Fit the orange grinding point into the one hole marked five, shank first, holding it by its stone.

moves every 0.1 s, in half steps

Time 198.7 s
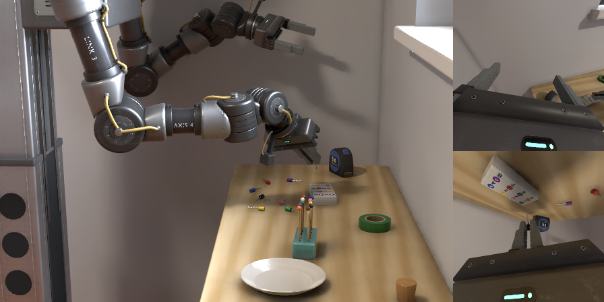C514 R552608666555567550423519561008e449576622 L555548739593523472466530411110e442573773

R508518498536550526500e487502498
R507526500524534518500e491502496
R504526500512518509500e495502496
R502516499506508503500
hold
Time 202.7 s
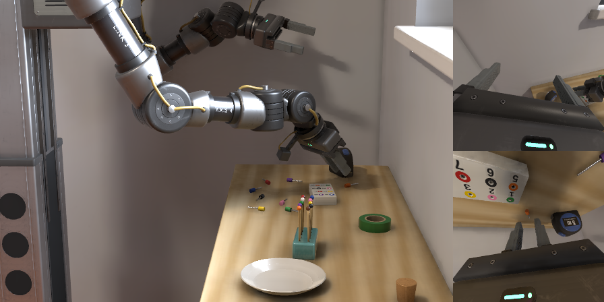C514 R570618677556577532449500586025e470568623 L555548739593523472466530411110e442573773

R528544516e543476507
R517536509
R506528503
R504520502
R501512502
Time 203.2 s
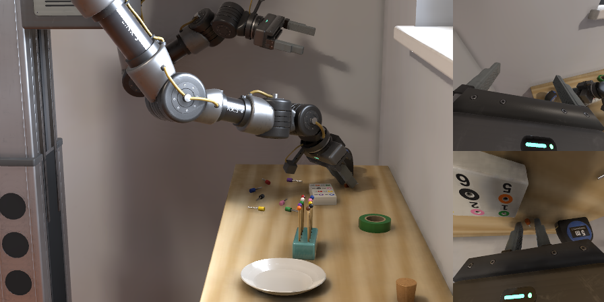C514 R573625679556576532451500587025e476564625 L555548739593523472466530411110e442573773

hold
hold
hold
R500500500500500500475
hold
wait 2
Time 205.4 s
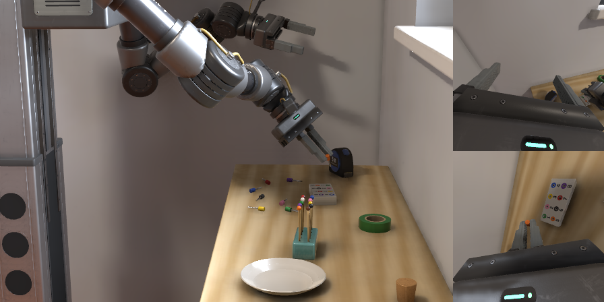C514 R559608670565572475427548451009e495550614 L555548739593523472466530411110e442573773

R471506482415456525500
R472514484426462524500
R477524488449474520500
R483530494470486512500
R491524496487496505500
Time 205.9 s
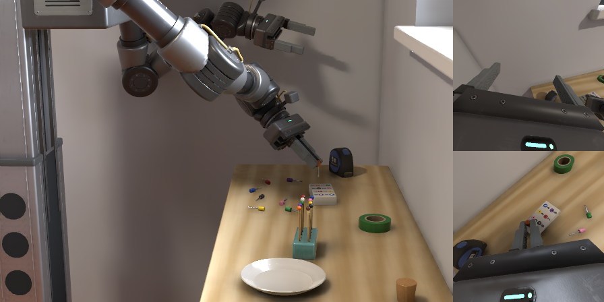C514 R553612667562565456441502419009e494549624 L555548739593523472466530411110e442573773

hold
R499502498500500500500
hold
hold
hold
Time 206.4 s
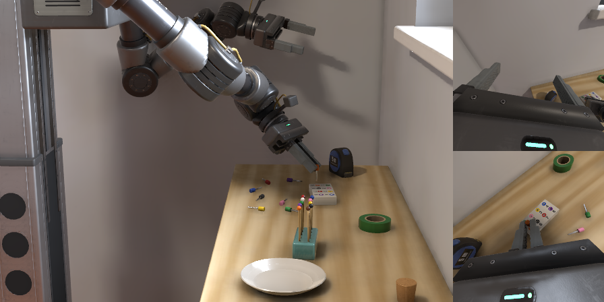C514 R552613667562564455442500419009e494550625 L555548739593523472466530411110e442573773

hold
R503504498
R505508497
R503510498
R502510499
R500508500
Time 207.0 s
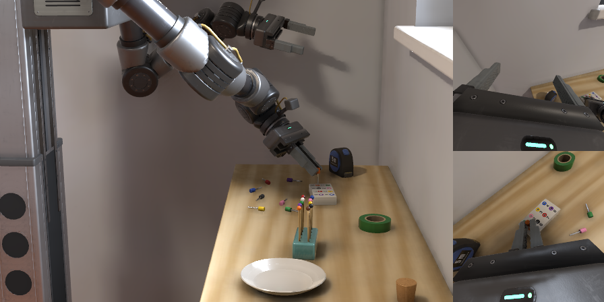C514 R553615666562564455442500419009e494549625 L555548739593523472466530411110e442573773

R500506500
R498506501
R499506498
hold
R500502500
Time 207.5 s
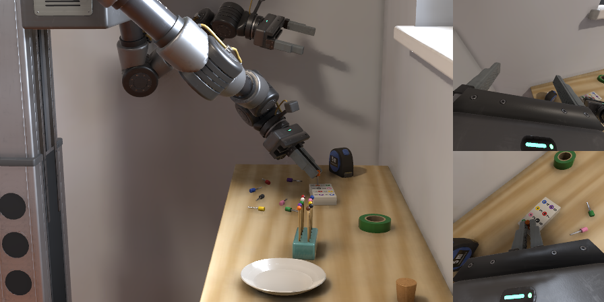C514 R553616666562564455442500419009e494549626 L555548739593523472466530411110e442573773

R500500500498500501500
hold
hold
R500504500
R500508500
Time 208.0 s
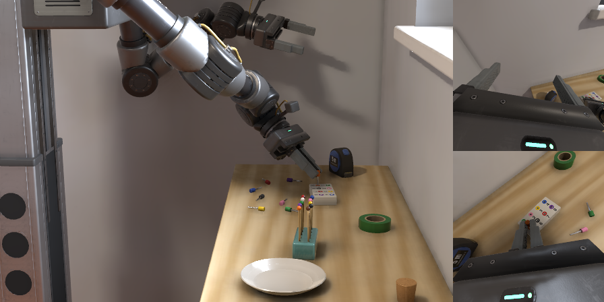C514 R553617666562564455442499419009e494549626 L555548739593523472466530411110e442573773

R500512500
R500512500
R500512500
R500510500
hold
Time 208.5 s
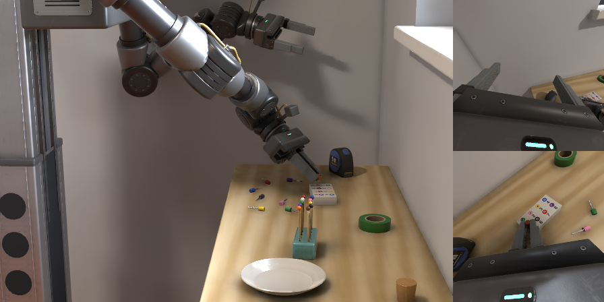C514 R553619666562564455442499419009e493549628 L555548739593523472466530411110e442573773

R499508498
hold
hold
R500502500
hold
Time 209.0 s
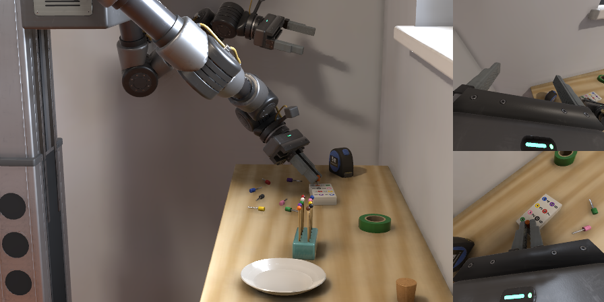C514 R553619666562564455442499419009e493549628 L555548739593523472466530411110e442573773

hold
R500502500501500502520
hold
hold
hold
R500500500
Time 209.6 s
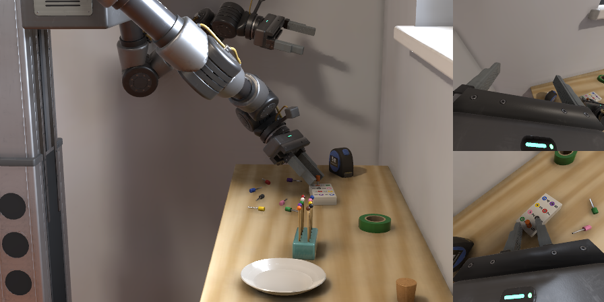C514 R553620666562564455442499419029e493549628 L555548739593523472466530411110e442573773

hold
R498492501
R495476503
R490454506
R486432508
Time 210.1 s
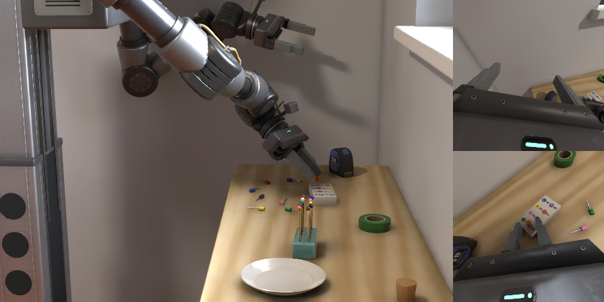C514 R552616667562565455442499419029e493550626 L555548739593523472466530411110e442573773

R484418512
R484412512
R487424510
R491442508
R493464504
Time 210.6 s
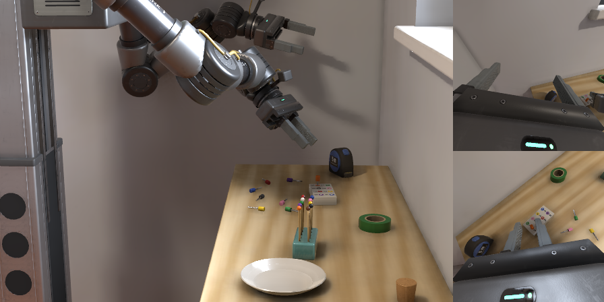C514 R549598669562565455442499419029e493551622 L555548739593523472466530411110e442573773

R497482502
hold
hold
hold
hold
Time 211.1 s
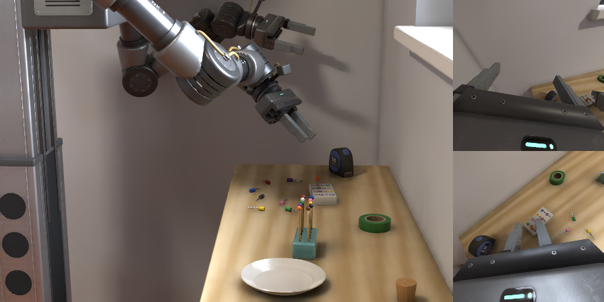C514 R548596670562565455442499419029e492552623 L555548739593523472466530411110e442573773

hold
hold
hold
hold
hold
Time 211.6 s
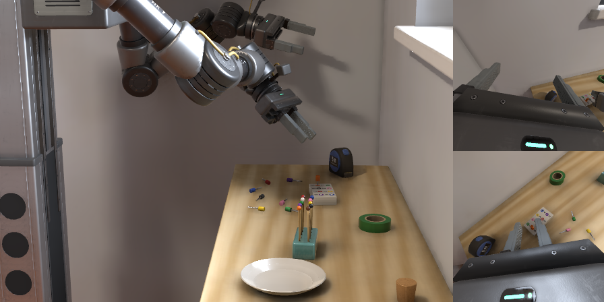C514 R548596670562564455442499419029e492551623 L555548739593523472466530411110e442573773

done
